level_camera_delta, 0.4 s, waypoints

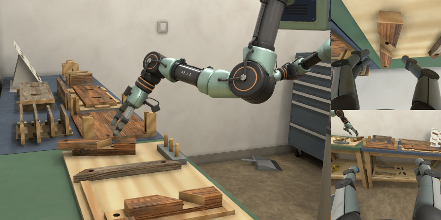R 406 307 1835, -94 16 -31, -34 -14 93, 126, tips 0 -75 146, 12 74 147, -12 74 147. L -148 354 1198, -54 84 -5, 9 0 -100, 71, tips 0 45 145, 12 -44 147, -12 -44 147. Base. Camera 1304, 0 24 97, 100 -1 0

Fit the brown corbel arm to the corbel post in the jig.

R500500500 L431501489500501500501t500500500i500500500m500500500 B500500500
